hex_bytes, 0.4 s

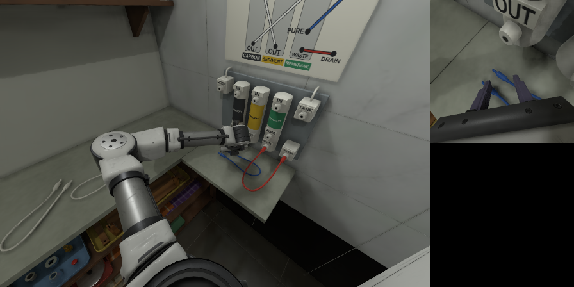R 68 515 548, -7 82 57, 99 -2 15, 46. Base. Head -19 41. Camera 554, 0 66 75, 100 0 0

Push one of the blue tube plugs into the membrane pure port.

7E680D8258388927BCA97800800800800800
